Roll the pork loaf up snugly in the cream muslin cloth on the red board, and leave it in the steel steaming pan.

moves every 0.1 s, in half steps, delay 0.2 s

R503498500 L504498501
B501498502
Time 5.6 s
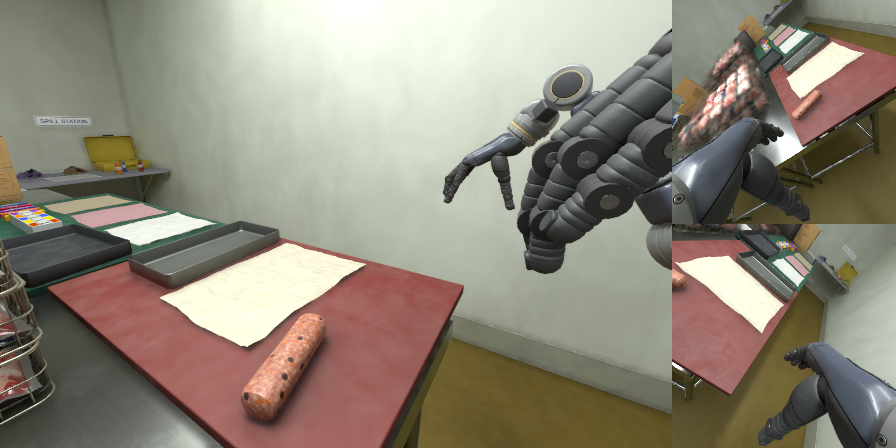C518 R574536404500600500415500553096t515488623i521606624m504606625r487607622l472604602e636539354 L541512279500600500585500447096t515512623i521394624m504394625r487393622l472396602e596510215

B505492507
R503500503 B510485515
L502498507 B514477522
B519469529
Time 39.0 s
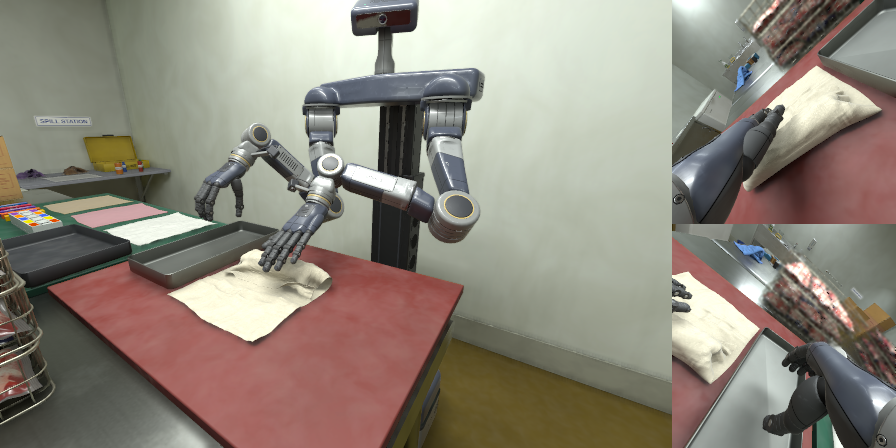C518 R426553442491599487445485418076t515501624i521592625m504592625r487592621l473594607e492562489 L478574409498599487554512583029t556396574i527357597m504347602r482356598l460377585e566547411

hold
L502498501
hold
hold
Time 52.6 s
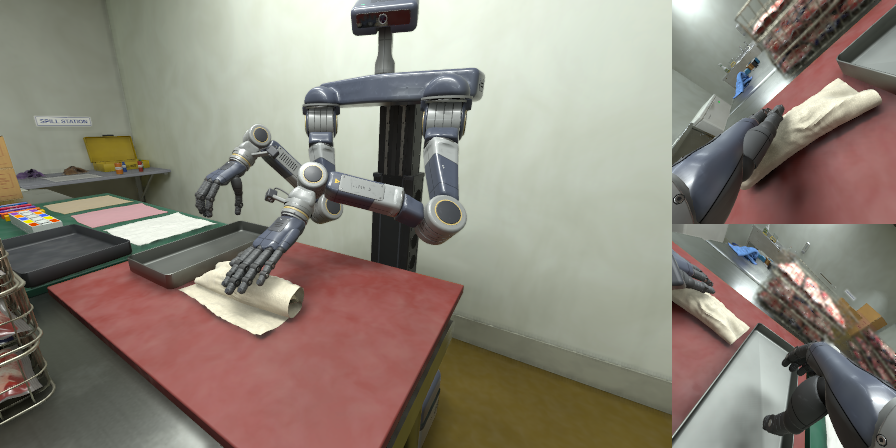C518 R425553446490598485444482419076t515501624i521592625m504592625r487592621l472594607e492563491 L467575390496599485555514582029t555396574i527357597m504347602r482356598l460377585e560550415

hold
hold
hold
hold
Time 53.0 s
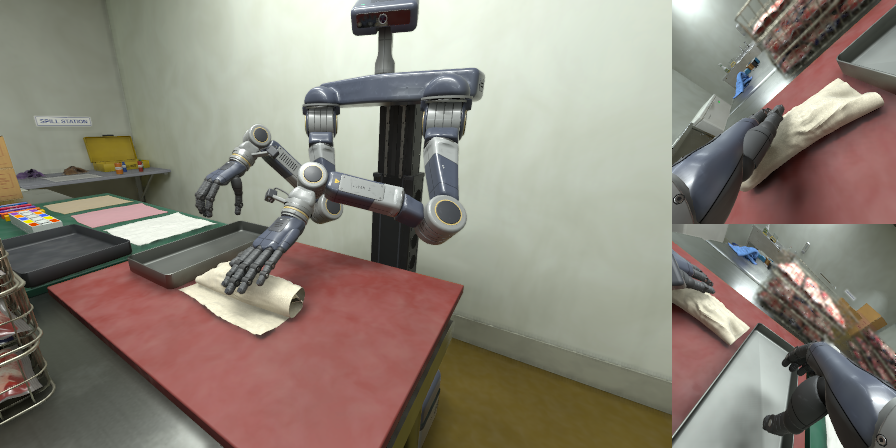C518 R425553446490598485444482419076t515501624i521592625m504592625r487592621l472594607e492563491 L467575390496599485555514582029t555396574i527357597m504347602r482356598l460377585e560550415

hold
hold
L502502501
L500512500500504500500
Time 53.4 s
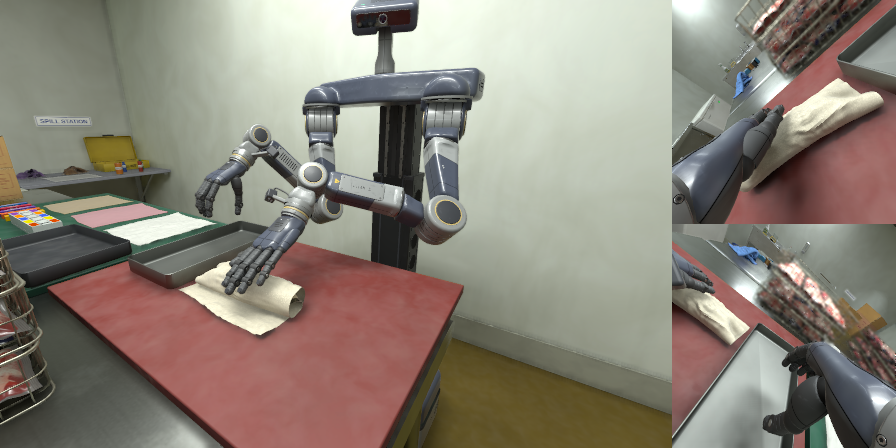C518 R425553446490598485444482419076t515501624i521592625m504592625r487592621l472594607e492563491 L467575390496599485555514582029t555396574i527357597m504347602r482356598l460377585e560550415

L498526499500506500500
L500530500500504500500
L502522501
L502508501
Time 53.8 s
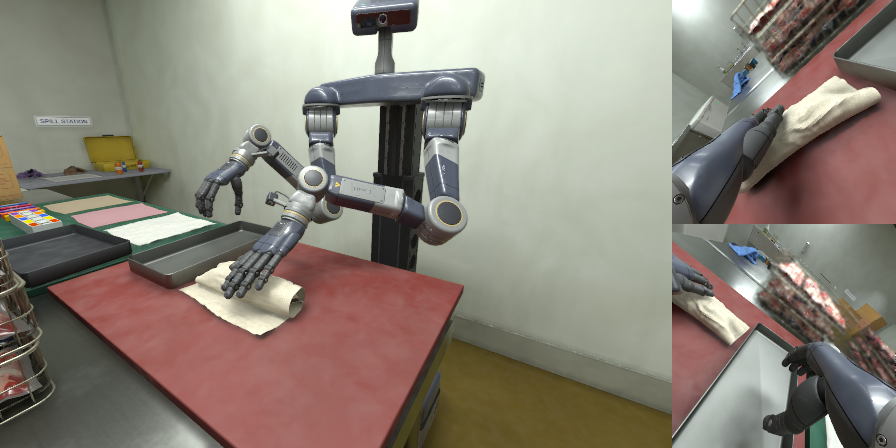C518 R425553446490598485444482419076t515501624i521592625m504592625r487592621l472594607e492563491 L466578389496599486557514581029t555396574i527357597m504347602r482356598l460377585e561551415

L500500500
L497502497t501500501
L495504493t501501501
L492506488
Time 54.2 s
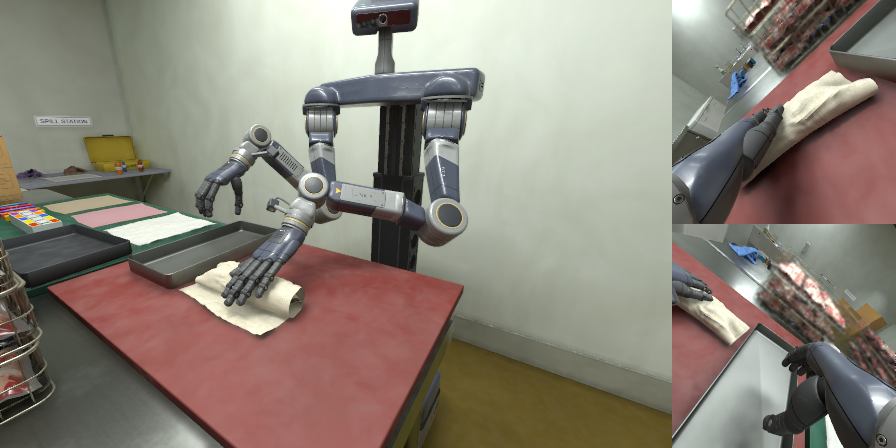C518 R425553446490598485444482419076t515501624i521592625m504592625r487592621l472594607e492563491 L466581389496599486558514580029t555396573i527357597m504347602r482356598l460377585e561552416

L487506481t501501502
L481506473497502500500t499500502
L477506465496500502500
L474508460491500505500t501501501
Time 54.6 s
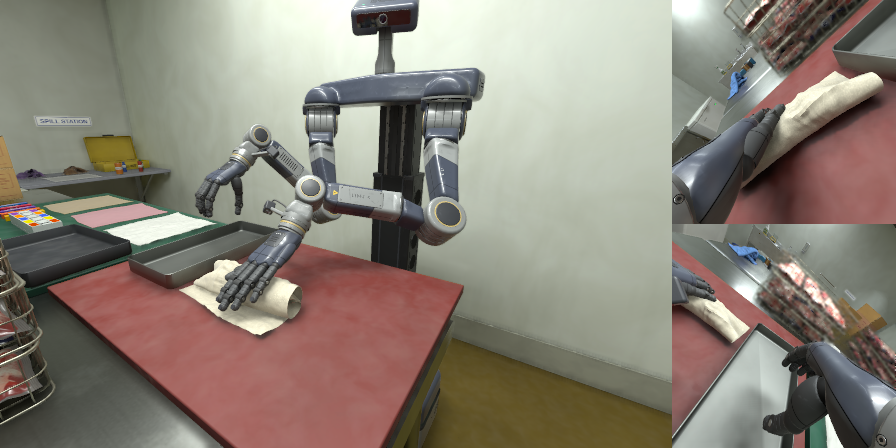C518 R425553446490598485444482419076t515501624i521592625m504592625r487592621l472594607e492563491 L464582386495599486558514580029t557396574i527357597m504347602r482356598l460377585e560551416

L472510459485500508500t499500500
L474510460487500510500t499499499
L475510461491500508500
L474508463493500505500
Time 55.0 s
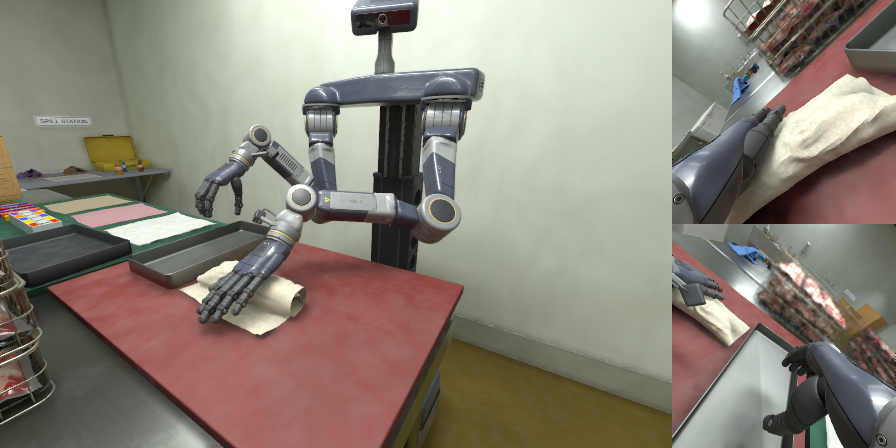C518 R425553446490598485444482419076t515501624i521592625m504592625r487592621l472594607e492563491 L458584377492598479557521579030t556397575i527357597m504347602r482356598l460377585e556549415

L475508464
L475508464
L477512465
L477512465
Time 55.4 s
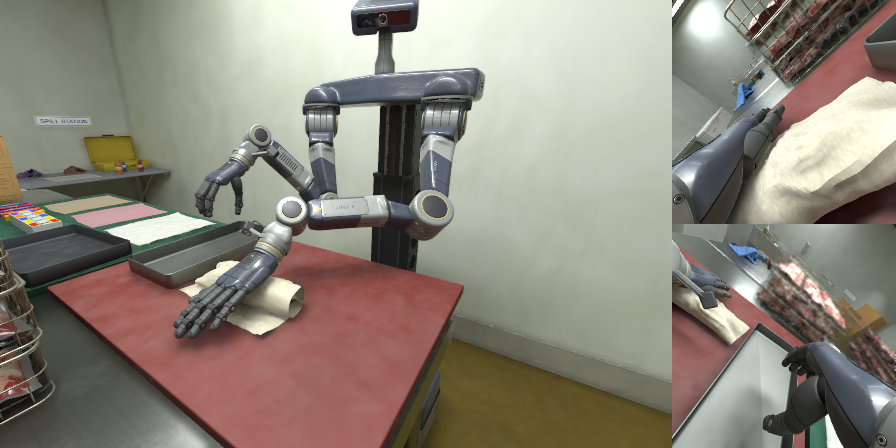C518 R425553446490598485444482419076t515501624i521592625m504592625r487592621l472594607e492563491 L452586368489596475556527578029t556396574i527357597m504347602r482356598l460377585e552546414

L478510466
L487488478
L497464495
L503456503
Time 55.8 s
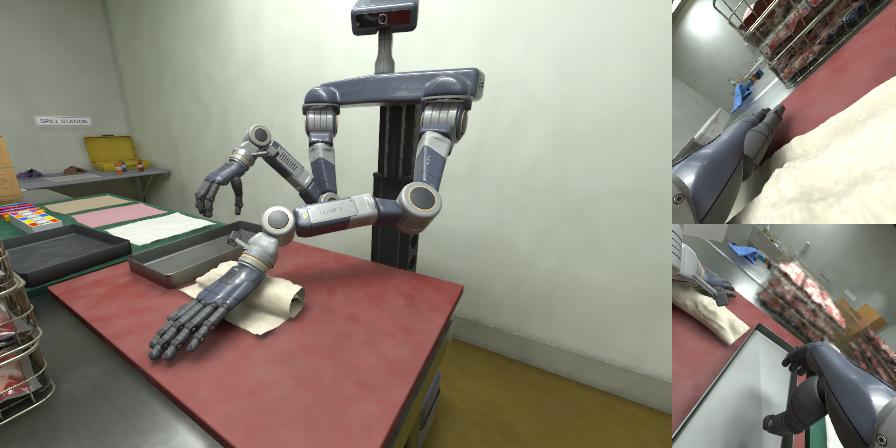C518 R425553446490598485444482419076t515501624i521592625m504592625r487592621l472594607e492563491 L447589361489596475557527578029t556396574i527357597m504347602r482356598l460377585e544542414

L505464504
L505478504
hold
L502498501
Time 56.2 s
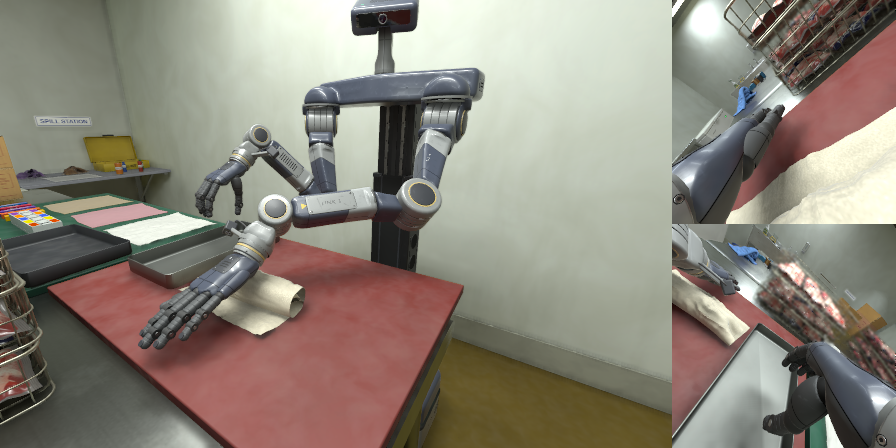C518 R425553446490598485444482419076t515501624i521592625m504592625r487592621l472594607e492563491 L446582360488596475556527578029t556396574i527357597m504347602r482356598l460377585e545540412

hold
L502498504
L510492516
L521486531501500498500
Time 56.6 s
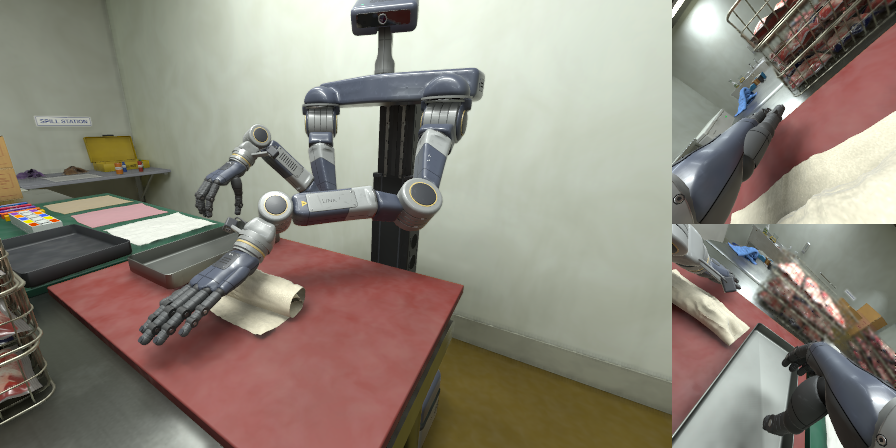C518 R425553446490598485444482419076t515501624i521592625m504592625r487592621l472594607e492563491 L446581360488596475556527578029t556396574i527357597m504347602r482356598l460377585e545540412

L536478548505500497500
L544472563507500495500
L548468571505500497500e537520502
L548468574507502495500e534516503
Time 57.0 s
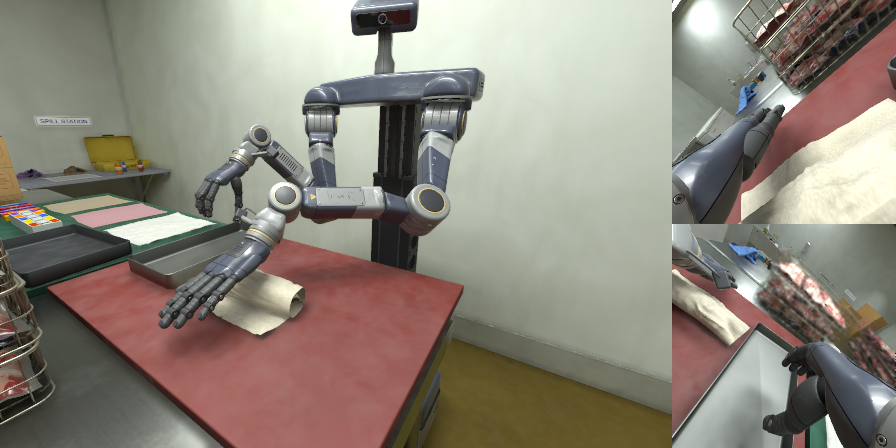C518 R425553446490598485444482419076t515501624i521592625m504592625r487592621l472594607e492563491 L452577368490597477557525579029t556396574i527357597m504347602r482356598l460377585e549543412

L548472571507502495500e529516506
L545480568507500495500
L535502552505500497500
L522528534
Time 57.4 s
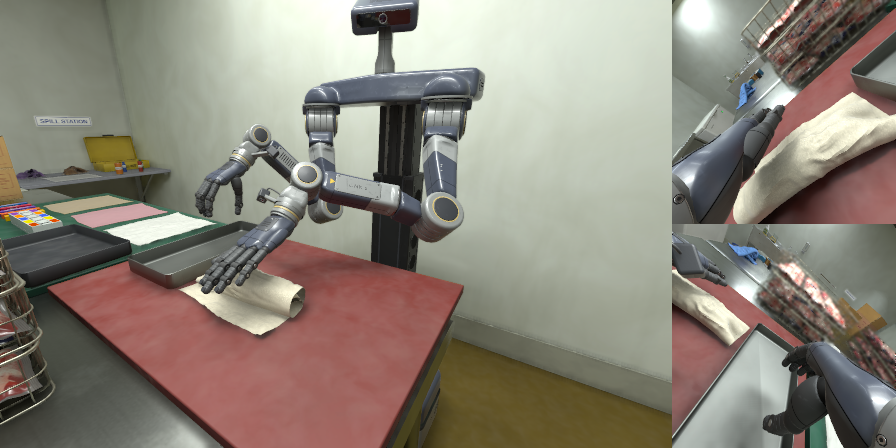C518 R425553446490598485444482419076t515501624i521592625m504592625r487592621l472594607e492563491 L462571383492598481558520579029t556396574i527357597m504347602r482356598l460377585e557548414

L510540516503500497500
L503536505
L502522501
hold
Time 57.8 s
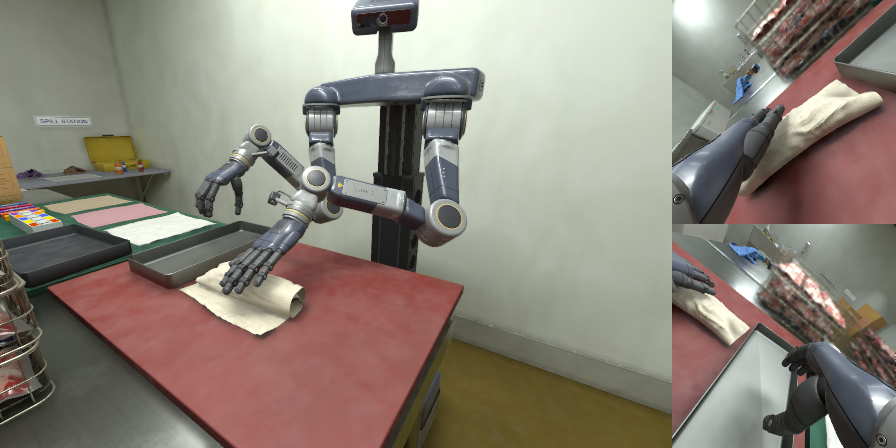C518 R425553446490598485444482419076t515501624i521592625m504592625r487592621l473594607e492563491 L466576389493598483558518580029t556396574i527357597m504347602r482356598l460377585e561553417

hold
hold
L502504501
L500512503
L500514503
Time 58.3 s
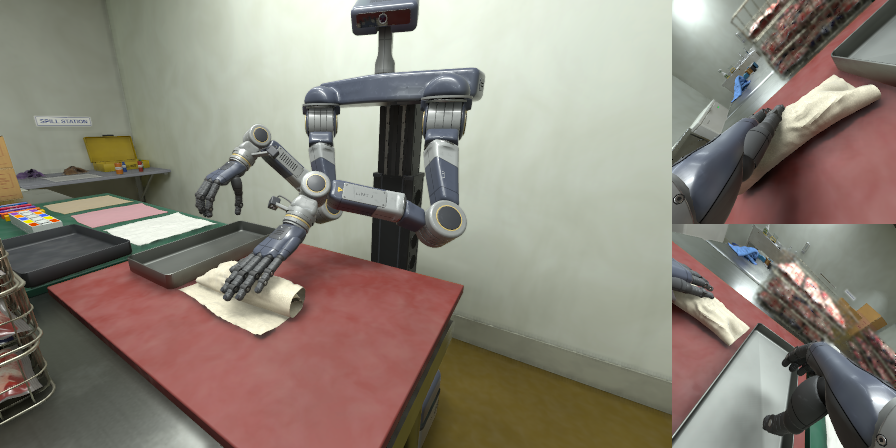C518 R425553446490598485444482419076t515501624i521592625m504592625r487592621l472594607e492563491 L466579389494598483558517580029t556396574i527357597m504347602r482356598l460377585e562553418

hold
L500502500
L498502496t501500500
L493504489
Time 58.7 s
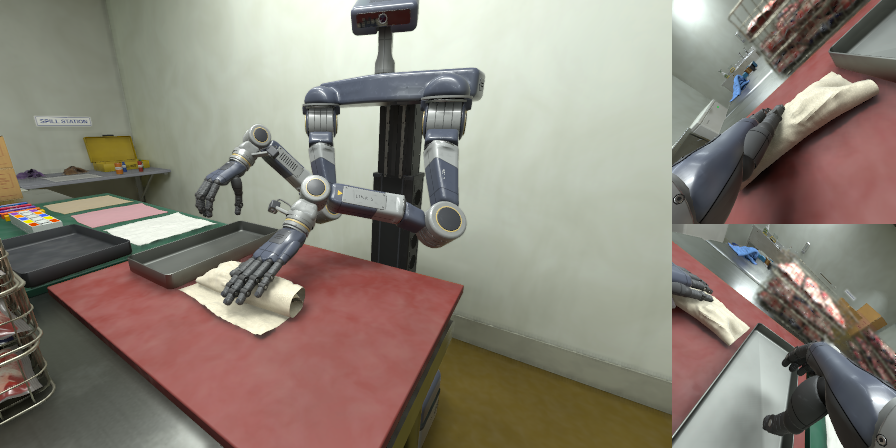C518 R425553446490598485444482419076t515501624i521592625m504592625r487592621l472594607e492563491 L466581389494598483558517580029t556396574i527357597m504347602r482356598l460377585e562554419

L488506483498498499500t501501501
L484506476t499500501
L479506469499500502500
L477506462495500503500t501501501
